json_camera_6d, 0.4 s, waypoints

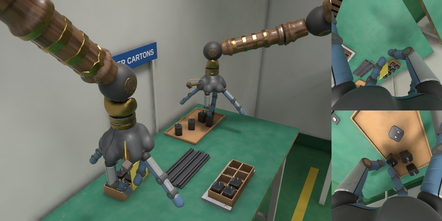R 211 0 1283, 4 90 44, 45 -41 79, 16, tips 0 -17 179, 146 0 158, 0 18 178, -146 0 157. L -87 190 706, 5 89 46, -58 40 -71, 16, tips 0 18 179, 146 0 158, 0 -17 179, -146 0 157. Camera 682, -4 -89 -45
{"right": {"position": [0.211, 0.000, 1.283], "rotation": [-0.891, -0.169, 0.420, 0.451, -0.412, 0.791], "gripper": 0.016, "thumb": [0.000, -0.017, 0.179], "index": [0.146, 0.000, 0.158], "middle": [0.000, 0.018, 0.178], "ring": [-0.146, 0.000, 0.157]}, "left": {"position": [-0.087, 0.190, 0.706], "rotation": [0.810, 0.230, -0.539, -0.584, 0.399, -0.707], "gripper": 0.016, "thumb": [0.000, 0.018, 0.179], "index": [0.146, 0.000, 0.158], "middle": [0.000, -0.017, 0.179], "ring": [-0.146, 0.000, 0.157]}}

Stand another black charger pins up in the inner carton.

{"right": {"position": [0.211, -0.004, 1.307], "rotation": [-0.892, -0.176, 0.417, 0.451, -0.416, 0.790], "gripper": 0.015, "thumb": [0.000, -0.017, 0.178], "index": [0.146, 0.000, 0.158], "middle": [0.000, 0.017, 0.178], "ring": [-0.146, 0.000, 0.158]}, "left": {"position": [-0.087, 0.190, 0.706], "rotation": [0.818, 0.226, -0.528, -0.573, 0.397, -0.717], "gripper": 0.016, "thumb": [0.000, 0.019, 0.178], "index": [0.145, 0.000, 0.158], "middle": [0.000, -0.018, 0.178], "ring": [-0.145, 0.000, 0.158]}}
